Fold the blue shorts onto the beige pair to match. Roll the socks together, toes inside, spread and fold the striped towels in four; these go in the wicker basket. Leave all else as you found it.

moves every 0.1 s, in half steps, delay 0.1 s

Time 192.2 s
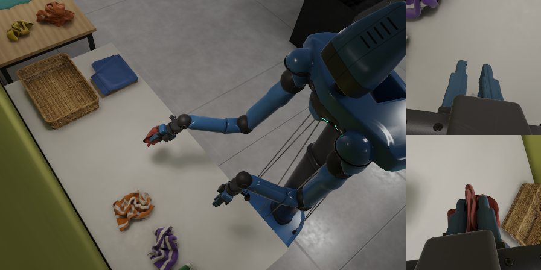C556 R453883493430571491430430492015e573851506 L536885412457590490535527590019e636860408

L501498516505508493500
L502500508
hold
hold
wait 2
B500498500
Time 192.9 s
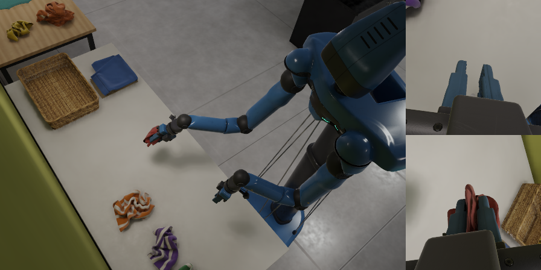C556 R453883493430571491430430492015e573851506 L537885415462593495542521588019e633859409

B501496501
L500498502 B501495502
B501494502
B501493501
B501492502
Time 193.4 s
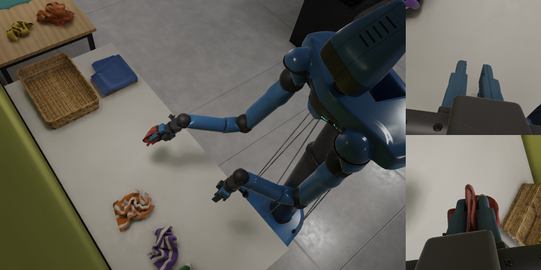C556 R451883494430571491430430491015e571851508 L536885417462593495542521588019e632859410

B501491502
B501491502
B501490502
B501490503
B501490503
